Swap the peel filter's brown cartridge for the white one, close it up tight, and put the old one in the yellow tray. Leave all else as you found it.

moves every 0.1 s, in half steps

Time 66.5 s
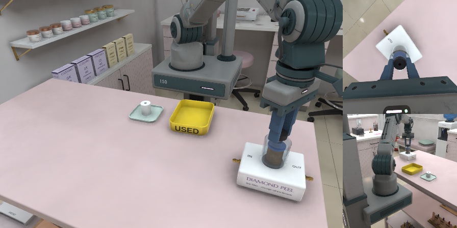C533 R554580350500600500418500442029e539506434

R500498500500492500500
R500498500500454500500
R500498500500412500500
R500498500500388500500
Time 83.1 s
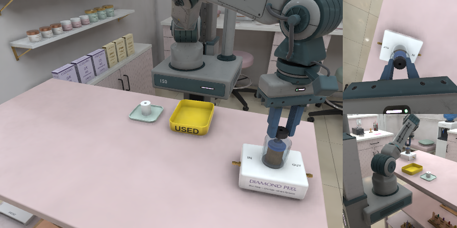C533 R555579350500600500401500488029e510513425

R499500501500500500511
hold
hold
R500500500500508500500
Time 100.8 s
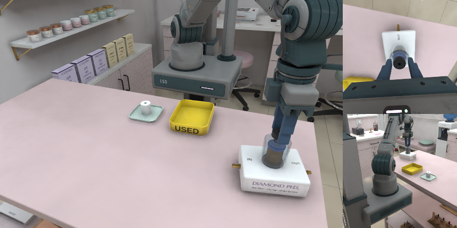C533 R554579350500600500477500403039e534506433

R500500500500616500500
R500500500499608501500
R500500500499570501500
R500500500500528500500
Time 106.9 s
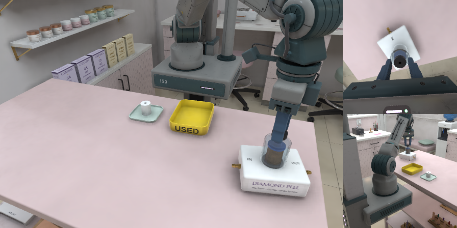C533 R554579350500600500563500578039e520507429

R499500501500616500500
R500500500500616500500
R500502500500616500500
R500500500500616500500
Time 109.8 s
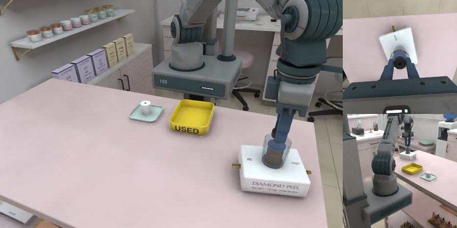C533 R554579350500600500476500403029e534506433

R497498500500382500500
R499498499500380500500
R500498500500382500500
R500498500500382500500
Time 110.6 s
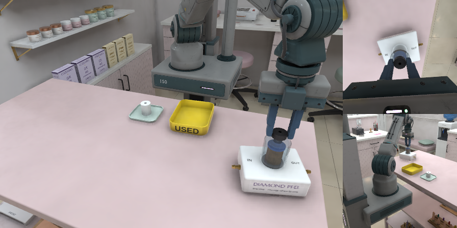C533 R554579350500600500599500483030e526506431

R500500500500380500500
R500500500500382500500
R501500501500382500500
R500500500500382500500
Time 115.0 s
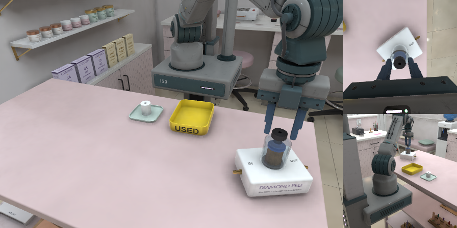C533 R554578350500600500585500447039e528505432

R499500501501616501500
R499502501500616500500
R500500500499616501500
R500500500500616500500
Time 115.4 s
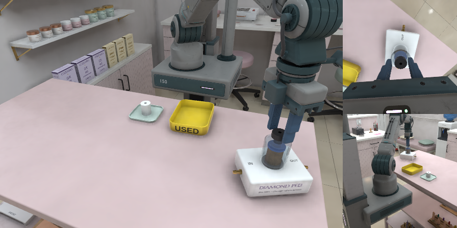C533 R554578350500600500518500402039e533505433

R500502500500616500500
R500502500500616500500
R500500500499616501500
R500500500499608501500
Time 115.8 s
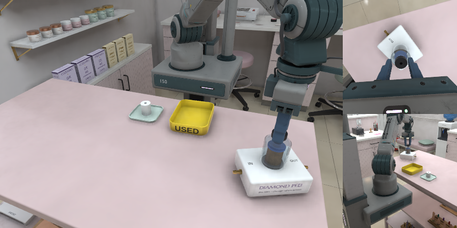C533 R554579350500600500440500420039e537506434

R500500500500570500500
R499500501500528500500
hold
hold
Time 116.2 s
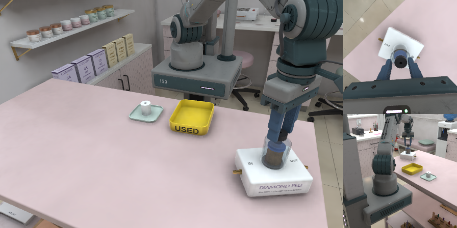C533 R554579350500600500418500443039e539506434

R500500500500498500461
hold
hold
hold
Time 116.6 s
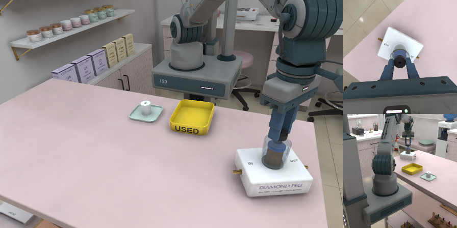C533 R554579350500600500419500442029e539506434

R503500500500492500500
R501500501500454500500
R500500500501412499500e473498494
R500500500501390499500
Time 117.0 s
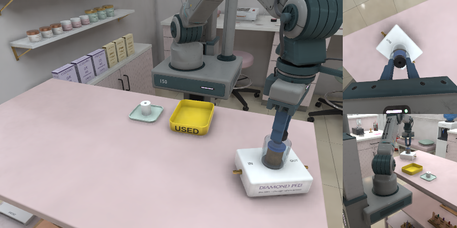C533 R554579349499600500448500415029e537506434

R500500500501384499500
R500500500501382499500
R500500500501384499500
R500500500501384499500
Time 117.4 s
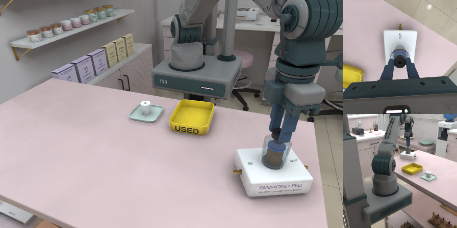C533 R554579349500600500527500404029e532506432

R500500500500384500500
R503500500500384500500
R501500501501384499500
R503500503501384499500
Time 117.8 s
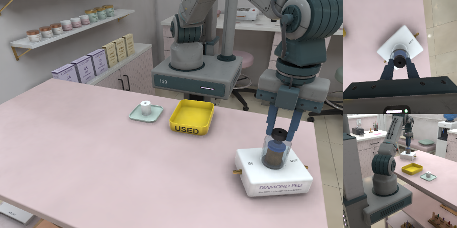C533 R554579349500600500589500455029e528506431

R503500503501384499500
R503500503500384500500
R503500503500384500500
R504500504500384500500
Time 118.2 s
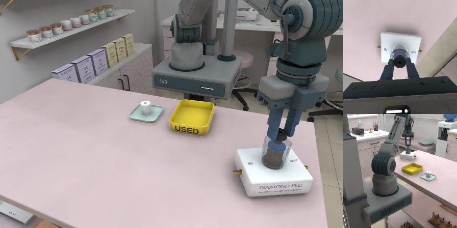C533 R554579349500600499594501535029e524507430

R504500504501384499500
R504500504501384499500
R504498504500384500500
R503498506500384500500
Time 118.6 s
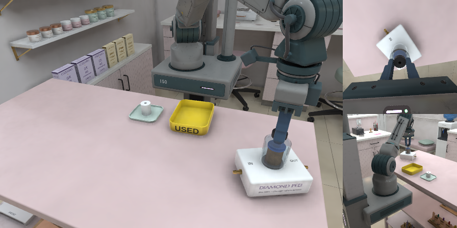C533 R554579349500600499538501593029e520508429

R503498506500384500500
R503498506501384499500
R501498504500384500500e475512490
R501498504500384500500
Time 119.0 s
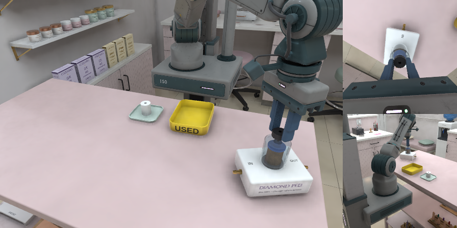C533 R554578350500600499458501591029e515509428

R501498504500384500500
R501498504501384499500
R501496504501382499500
R501496504500382500500
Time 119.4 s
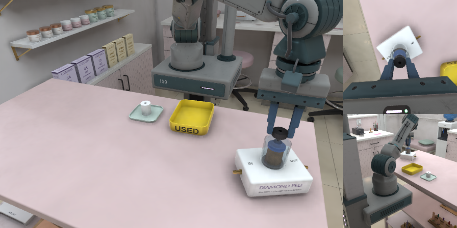C533 R554578350500600500405500530029e511512426

R501496504500392500500
R503498503500430500500
R503500503501472499500
hold
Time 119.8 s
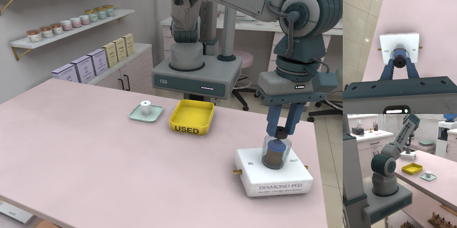C533 R554578350500600500401500488029e509513425

hold
R503500503501500499515
R503500503501500499511
hold
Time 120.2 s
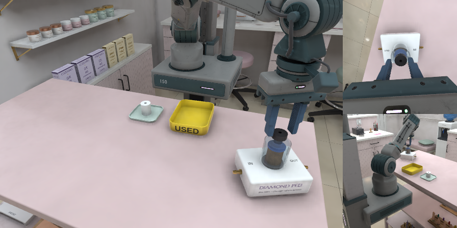C533 R555578350500600500401500488040e509513425

R499500501500502500500
R499500501500508500500
R500500500500546500500
R500500500500588500500
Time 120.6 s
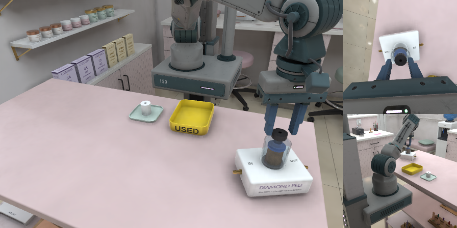C533 R555578350500600500400500509040e510513426

R499500499500612500500
R499500499501616501500
R500500497501616501500e517496504
R500500497500616500500
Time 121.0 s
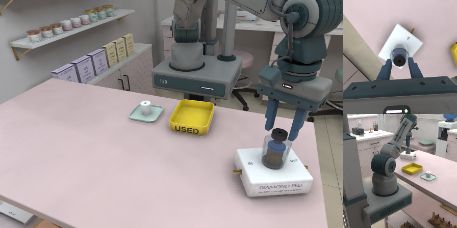C533 R555578350500600500439500579040e513511427

R500500500500616500500
R499500501500616500500
R500500500500616500500
R499500501500616500500
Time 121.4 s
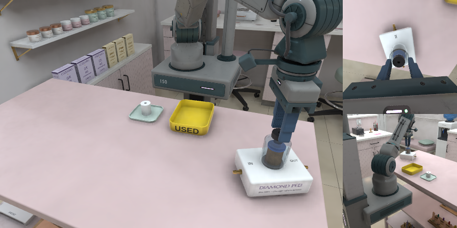C533 R554578350500600500517500599040e517508428

R500500500500616500500
R500500500501616499500
R500500500501616499500
R499500501500616500500
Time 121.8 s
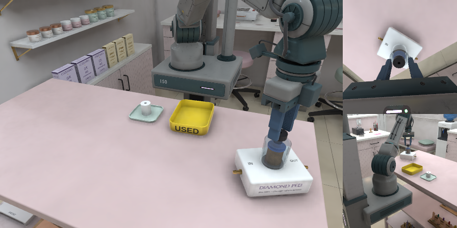C533 R554578350500600500584500555040e521507430

R500500500501616501500
R500500500500616500500
R499502499500616500500
R500500500500616500500
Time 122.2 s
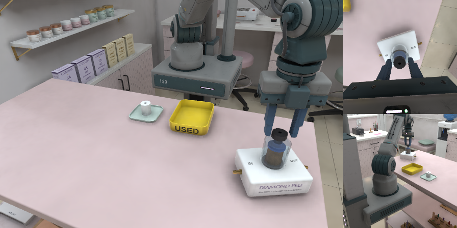C533 R554578350500600500597500475040e526506431

R500500500500616500500
R499500499500616500500
R499500499500616500500
R499500499500616500500
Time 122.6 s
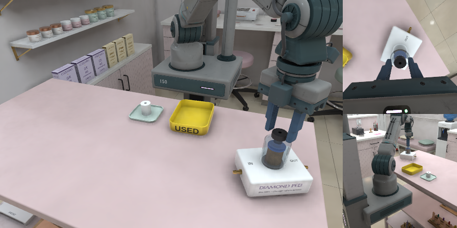C533 R554578349500600500548500412040e530506432

R500500500500616500500
R500500500500616500500
R499502499500616500500e514502504
R499502499500616500500
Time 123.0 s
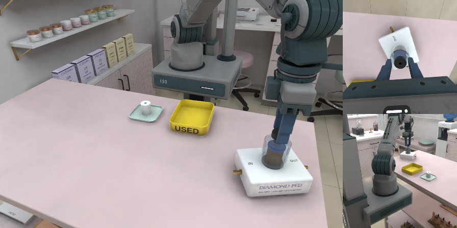C533 R554578349500600500468500405040e534506433

R497500500499616501500
R500500500499608501500
R501500499500570500500
R500500500500528500500
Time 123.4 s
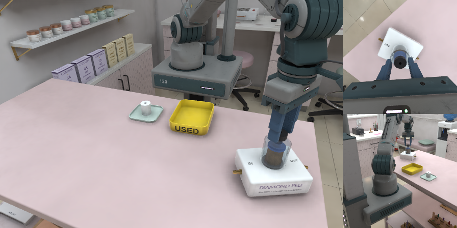C533 R554579349500600500419500442040e538507434

hold
hold
hold
hold
R500500500500500500460
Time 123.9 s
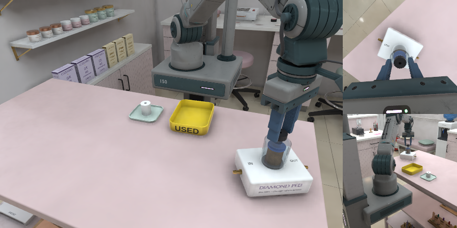C533 R554578349500600500419500442040e538506434

hold
hold
hold
R500500500500476500500
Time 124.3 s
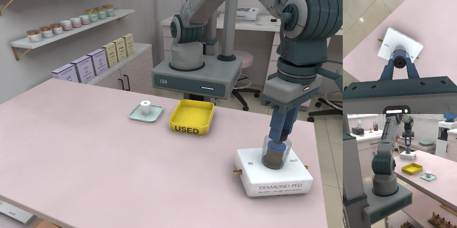C533 R554578349500600500418500442029e538506434

R499500501500432500500
R497500500501398499500
R497500500501386499500
R500500500500384500500
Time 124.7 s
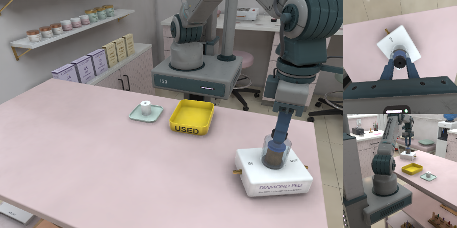C533 R554578349500600500467500406029e535506433

R500500500500384500500
R500500500500384500500
R500500500501384499500
R500500500500384500500
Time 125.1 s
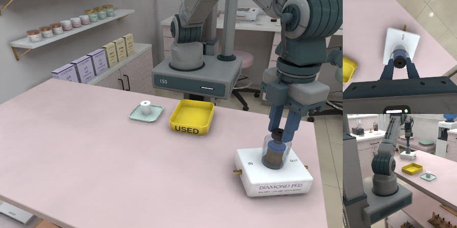C533 R554578349500600500547500412029e531506432

R500500500500384500500
R501500501500384500500
R501500501500384500500
R501500501500384500500
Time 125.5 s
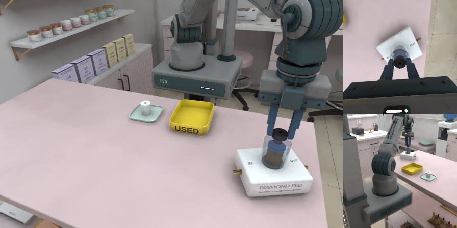C533 R554579349500600500597500474029e526506431

R501500501500384500500
R501500501501384499500
R503500500501384499500
R504500502500384500500
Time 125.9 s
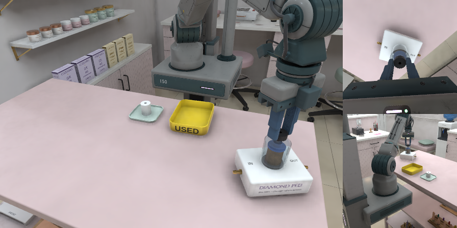C533 R554579349500600500584500554029e522507430

R504500502500384500500e476508494
R503498503499384499500
R503498503500384497500
R504498504500384500500
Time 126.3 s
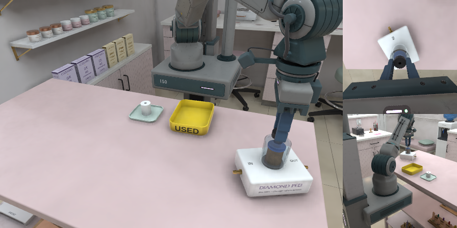C533 R554578349500600500518500598029e517508428

R504498504500384500500
R504498504501382499500
R504496504501382499500
R503498506501384499500
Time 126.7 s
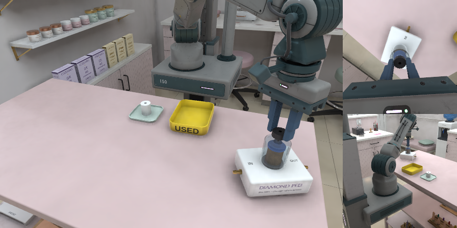C533 R554578349499600500439500580029e514510427

R503498506501384499500
R503496506501384499500
R503496506500384500500e479514492
R503496506501408499500
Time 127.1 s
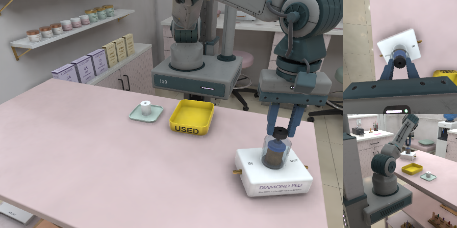C533 R554578349499600499400499510029e510512426

R503498506501452499500
R503498506501486499500
hold
hold
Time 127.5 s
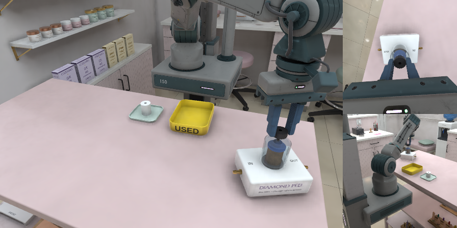C533 R554578349500600499401500488029e509513425

R500498503500500500500
hold
hold
R501500501
R500500500500500500500
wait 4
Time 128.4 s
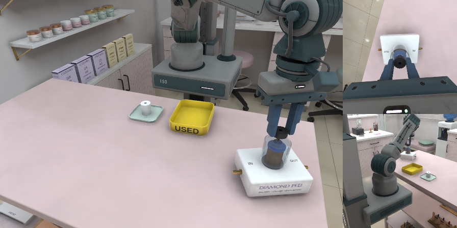C533 R554577349500600499401500487029e509513425

R499498501500500500515
R499498501500500500510
hold
R500500500
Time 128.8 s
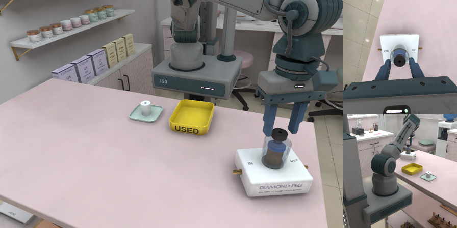C533 R554577350500600499401500487044e509513425

hold
hold
hold
hold
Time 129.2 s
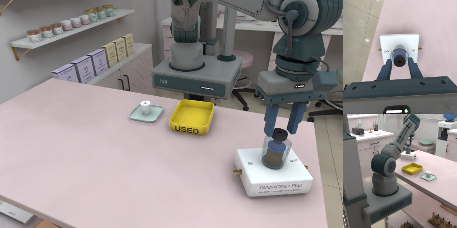C533 R554577349500600499401500488039e509513425

R501500501503526500500
R503502503503570500500
R503502503503604500500
R500500503500616500500
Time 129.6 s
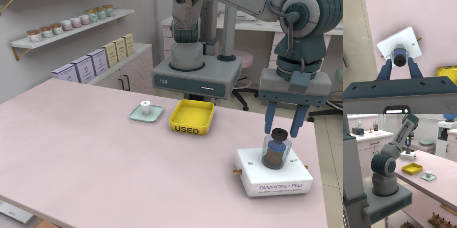C533 R554578350500600500408500539039e511512426

R500498500500616500500
R500500500500616500500
R500500500500616500500
R500500500500616500500
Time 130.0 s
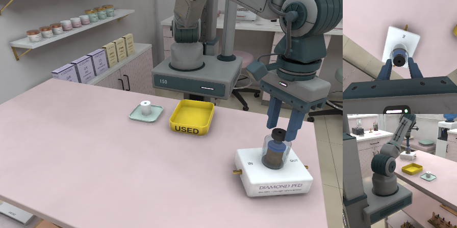C533 R554578350500600500466500594039e515509428

R499500499500616500500
R500500500500616500500
R499500501501616499500
R499500501501616499500
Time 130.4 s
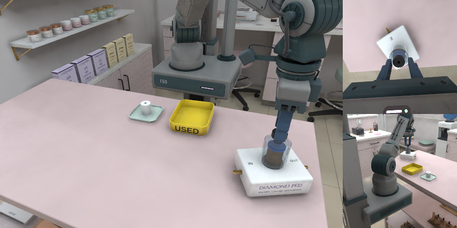C533 R554578350500600500546500589039e519507429

R499500499501616501500
R500500500501616501500e517498504
R501500501500616500500
R497500500500616500500
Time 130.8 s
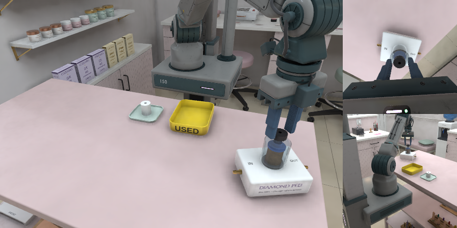C533 R554578350500600500596500526039e522506430

R500500500500616500500
R501502499500616500500
R499502499500616500500
R499500499500616500500
